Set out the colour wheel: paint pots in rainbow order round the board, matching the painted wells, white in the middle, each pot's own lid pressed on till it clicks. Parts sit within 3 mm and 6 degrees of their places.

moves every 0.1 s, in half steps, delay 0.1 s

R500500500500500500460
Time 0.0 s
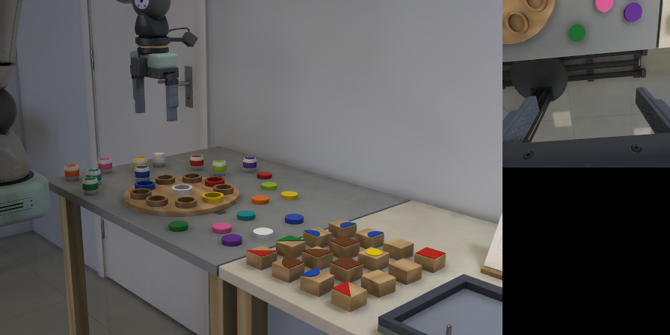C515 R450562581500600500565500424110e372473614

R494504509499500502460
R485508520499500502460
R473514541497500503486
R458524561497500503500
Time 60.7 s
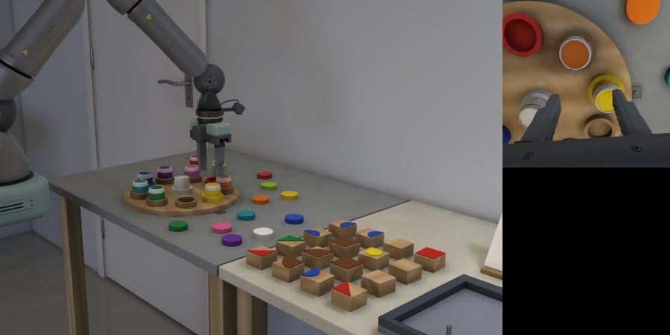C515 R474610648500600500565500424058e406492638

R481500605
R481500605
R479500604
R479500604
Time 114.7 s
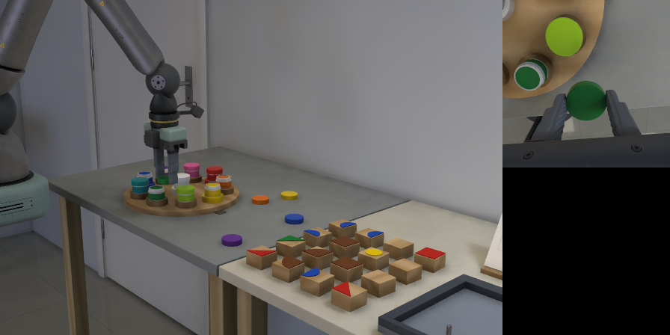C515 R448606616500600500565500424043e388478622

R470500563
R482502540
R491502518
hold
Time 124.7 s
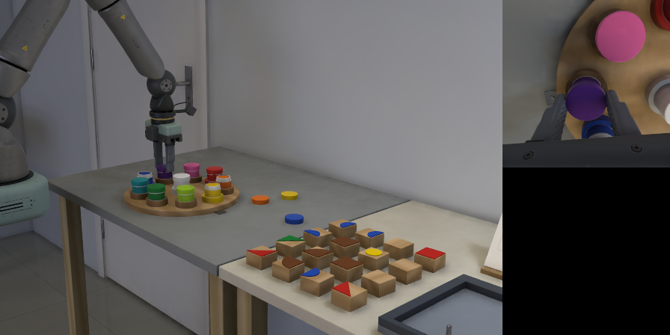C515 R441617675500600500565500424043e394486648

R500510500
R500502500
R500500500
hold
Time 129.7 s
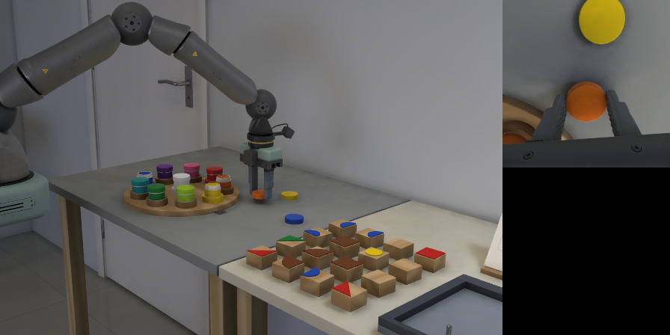C515 R506621643500600500565500424043e428514634

R459422516
R433444527
R417470533
R413492534
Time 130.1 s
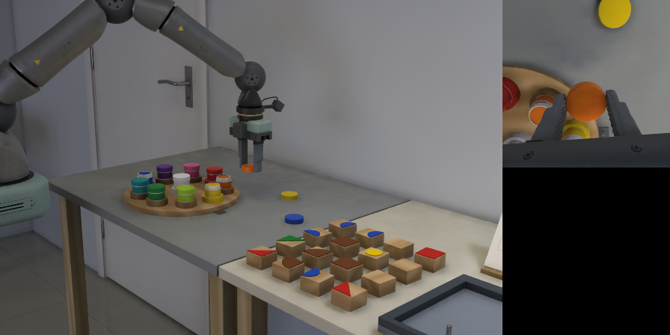C515 R496606647501600500565500424043e417500636

R433500527
R458500518
R482500508
R495500502
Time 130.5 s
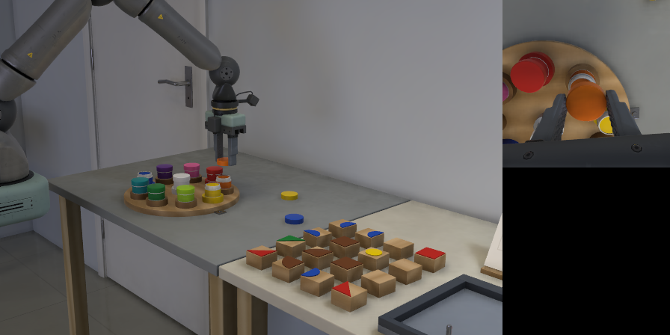C515 R483606652500600500565500424043e411495638

hold
hold
R500520500
R500540500
R500540500
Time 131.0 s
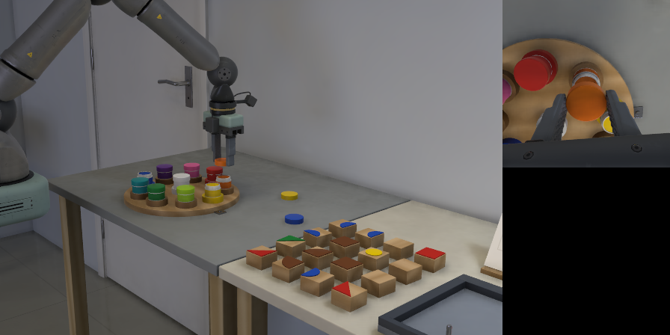C515 R482609652500600500565500424043e412496638

R500530500
R500524500
R500520500
R500518500
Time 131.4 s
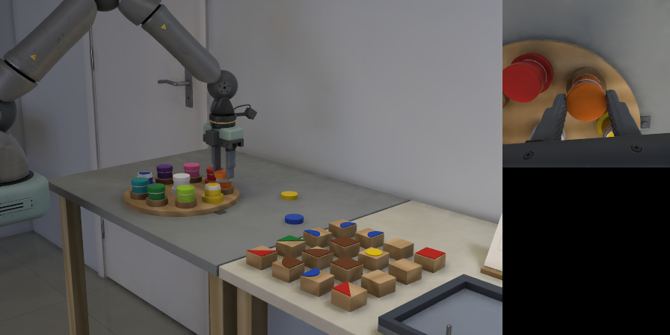C515 R482616652500600500565500424043e415499639

R500520500
R500520500
R500518500
R500512500
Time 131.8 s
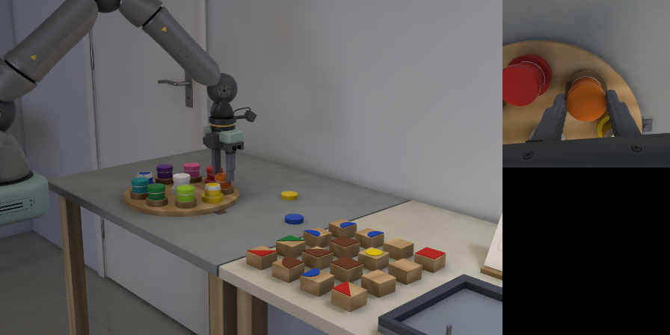C515 R482616652501600500565500424043e415499639

R500502500
R500500500
hold
hold
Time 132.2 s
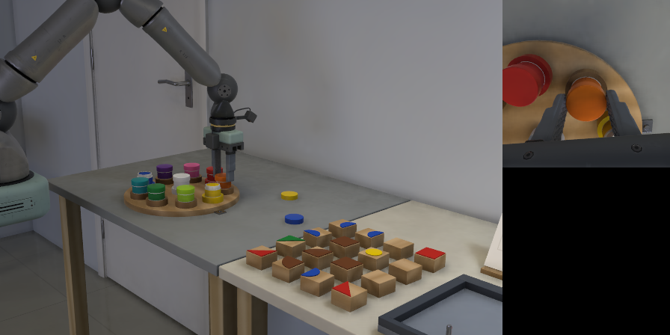C515 R482617652500600500565500424043e415499639

R500500500500500500518
hold
hold
hold
R500492500
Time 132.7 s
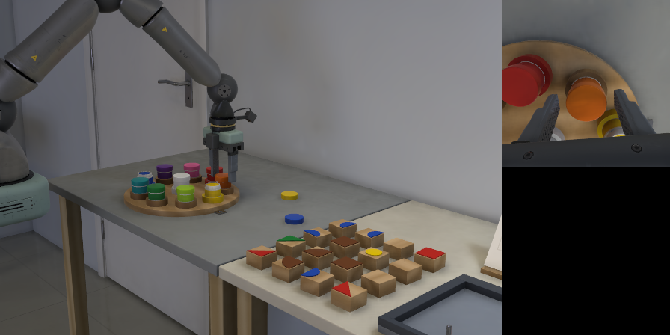C515 R482617652500600500565500424061e415499639

R500476500
R511468500
R529470499
R555482498
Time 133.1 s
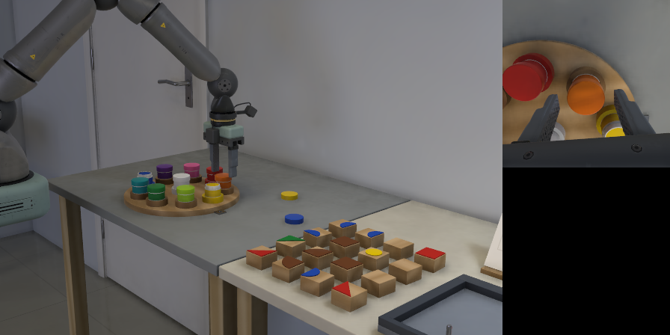C515 R484611652500600500565500424061e414498638

R582492499
R601500500
R607502498
R604504499
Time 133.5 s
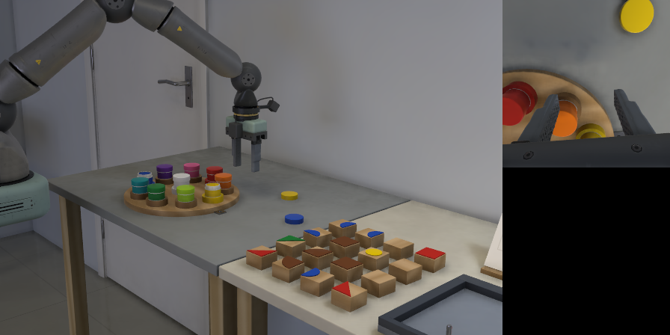C515 R503610652500600500565500424061e426512638

R602512498
R584518500
R558522500
R532516500
